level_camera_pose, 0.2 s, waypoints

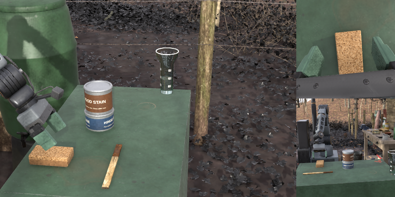R -262 580 1080, 57 82 -4, -7 0 -100, 91. Camera 1561, 0 40 92, 100 0 0
R435645520557582496493500400091

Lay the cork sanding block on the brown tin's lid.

R435649520555583496494500400091
